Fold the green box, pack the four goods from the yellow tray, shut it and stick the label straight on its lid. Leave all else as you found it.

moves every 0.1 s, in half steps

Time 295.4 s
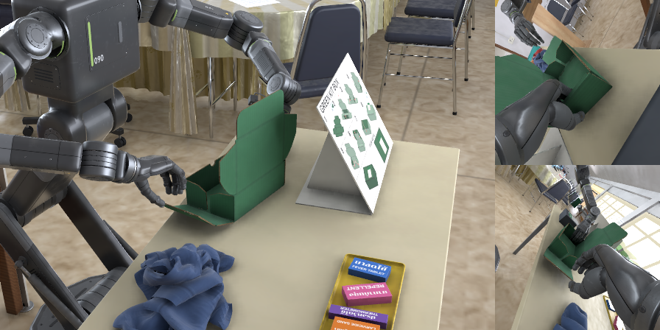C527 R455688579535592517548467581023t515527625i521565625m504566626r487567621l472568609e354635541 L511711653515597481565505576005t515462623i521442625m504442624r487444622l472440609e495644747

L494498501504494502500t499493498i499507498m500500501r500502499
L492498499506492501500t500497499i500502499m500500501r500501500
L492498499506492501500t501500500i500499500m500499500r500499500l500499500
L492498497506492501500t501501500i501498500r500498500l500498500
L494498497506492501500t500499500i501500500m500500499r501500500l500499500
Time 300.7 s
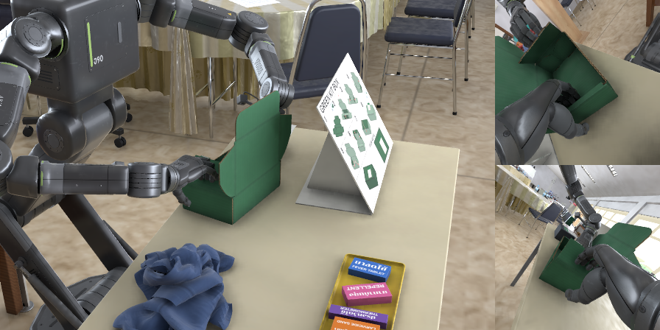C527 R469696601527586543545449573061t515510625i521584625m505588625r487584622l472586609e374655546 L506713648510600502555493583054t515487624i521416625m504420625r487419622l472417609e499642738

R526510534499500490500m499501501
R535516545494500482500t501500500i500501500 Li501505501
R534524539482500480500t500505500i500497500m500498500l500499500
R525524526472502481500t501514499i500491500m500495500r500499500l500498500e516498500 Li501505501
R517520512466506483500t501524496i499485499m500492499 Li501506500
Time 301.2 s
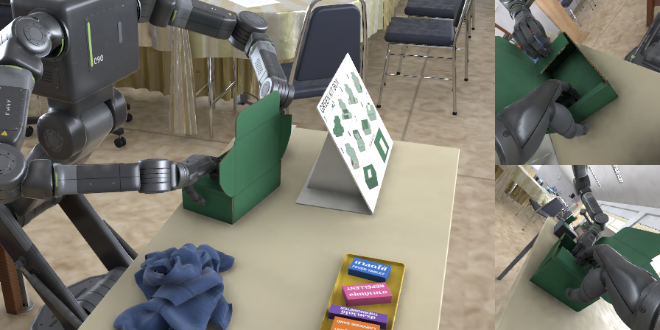C527 R476701609538586534538452579055t515515624i521583625m504587625r487585622l473586610e379659549 L506712648510600502555493583053t515487624i521417626m504420625r487419622l472417609e499642738

R510518503465508488500t501515498i499491500m500496500r500496500l500497500
R510518501465508489500t499492500i500501500m500497500r500498500l500499500 Li501506500
R508518503463508490500i500502500m500497500r500497500l500498500
R506518503463510492500t499487501r500498500l500498500
R504516502465512491500t500499500i501500500m500496500r500496500l500497500
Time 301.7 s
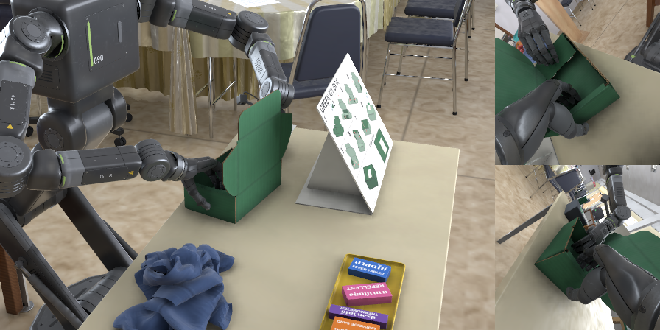C527 R479705608548587502541475588053t515513624i521581625m504580625r487581622l473582610e383654547 L506713648510600502555493583051t515487624i521421625m504420625r487419622l472417609e499642738

R504518500465512489500t500510500i500496500m500499500r500495500l500496500
R506516497469512489500
R508510495475510490500i500495500l500497500 Li500502501
R507504493483508492500t500505499i500494500m500498500r500497500l500497500
R505504493487506493500r500497500l500497500
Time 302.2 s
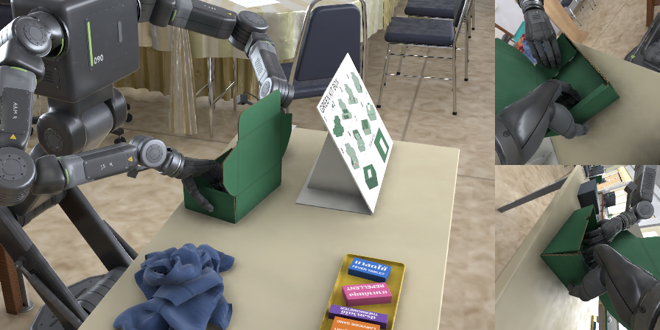C527 R480708607554581477548493588041t515523624i521579625m504579625r487575622l473577610e381663552 L506712648510600502555493583051t515487624i521421626m504420625r487419622l472417609e499642738

R503504494493502495500t500503500i500494500m500497500r500497500l500497500
R501502492497496494500t500502500m500498500r500498500l500497500
R499502488501494494500t500503500i500495500m500498500r500498500 Li501501500
R497502490505494491500t500504499i500494499m500497500r500497500l500498500
R497502490505494491500t500505499i500493499m500497500l500498500
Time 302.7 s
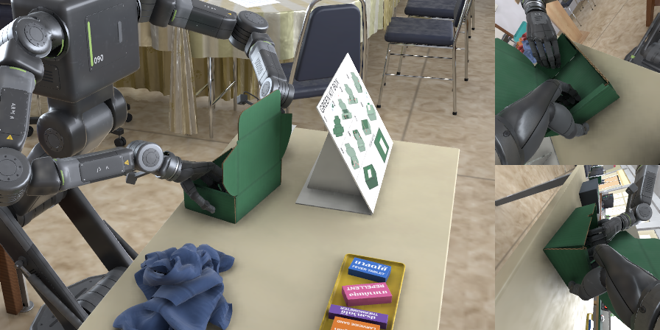C527 R481709605560577478545491589033t515527623i521576626m504575625r487571622l473573610e378662551 L506713648510600502555493583052t515487624i521420626m504420625r487419622l472417609e499642738

R497502490505494493500t500505499i500492499m500497500r500498500l500498500
R497500490505492493500t501505499i500492499m500497500r500498500l500498500 Li500501500
R497500490505492493500t501505499i500492499m500497500r500498500l500498500
R499500490t501506499i499492499m500497500r500498500l500497500
R499500494502498498500t500506499i499491499m500497500r500498500
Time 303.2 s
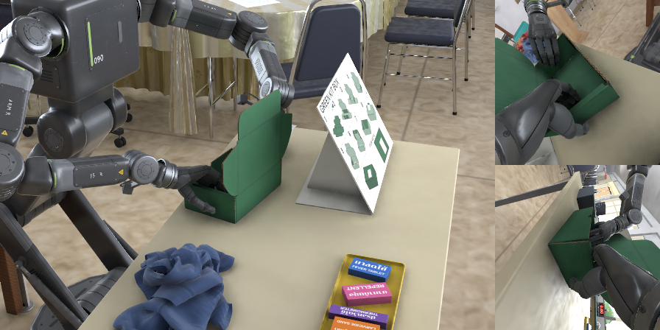C527 R480709603565574484540485591020t516535622i521571625m504570625r487568622l472570610e377658548 L506713648510600502555493583052t515487624i521420625m504420625r487419622l472417609e499642738

Rt500506498i499491498m500497499r500497500l500497500 Li501501500
Rt500507498i500490498m500496499r500497500l500497500
Rt500506498i500490498m500496499r500497500 Li501501500
Rt501507498i500489497m500496499r500497499
Rt501508497i499488497m500496499r500497499l500498500
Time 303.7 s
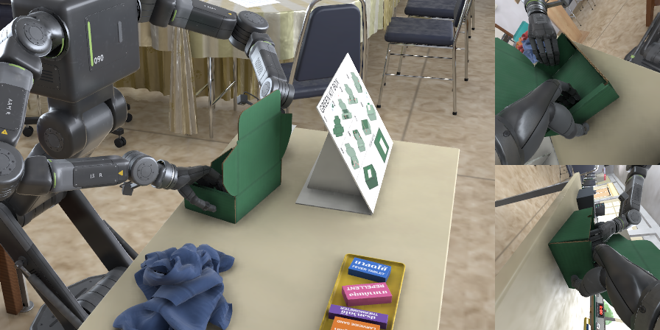C527 R480709603565574485539484591013t516540621i521568625m504567625r487565622l472566610e377658548 L506713648510600502555493583052t515487624i521420625m504420625r487419622l472417609e499642738

Rt501509497m500495499r500497499 Li501501501
Rt501510496i499488497
Rt501512496i500488497
Rt501513495i500487497m500495499r501497499l500499500
Rt501514494l500498500
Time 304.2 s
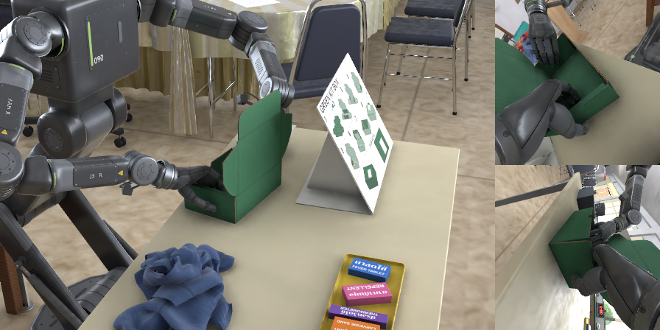C527 R480709603565574485539484591009t516541621i521566625m504565625r487565621l472565610e377658548 L506713648510600502555493583052t515487624i521420625m504420625r487419622l472417609e499642738

Rt501515493i499486496m501494498r501496499l501497499
Rt502517493i499486496m501494498l501496499
Rt502518492m500494498
Rt502519492i500487496r500497499l501497499
Rt502520491i500488496m500495499r500497499
Rt502521490i500487495m500494498 Li500500501
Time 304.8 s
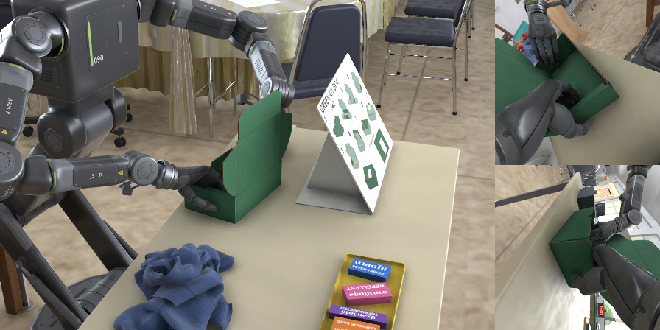C527 R480709603565574484539485591004t516543621i521561625m504562624r488563621l473565609e377658548 L506713648510600502555493583052t515487624i521420625m504420625r487419622l472417609e499642738

Rt502522489i499486495m500493498r500496499
Rt503523489i499485495
R502502500t502519491i499487496m501494498r500497499l500497500
R502508500t501513494i499491497m501496499
R504514500t500509496i500494498m500498499r500498500
R504520500500498500500t500506498i500495499m500499500r500499500
R504524500t501504499i500497499
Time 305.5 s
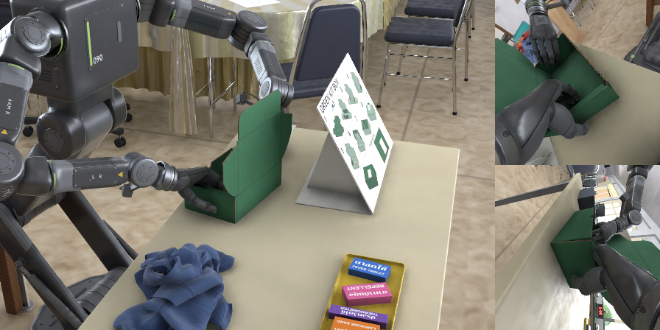C527 R480710603566574485538484591005t515542621i521561625m504562625r487563621l472564610e377658548 L505712648510599502555493583052t515487624i520420626m504420625r487419622l472417609e499642738

R506526499t502503499i500498499 Li501499500
R504528500t502503499i500499500m500501500 Li502499500
R504530500500498500500t501503500i500497500m500499500
R504530498t501503500
Ri500498499
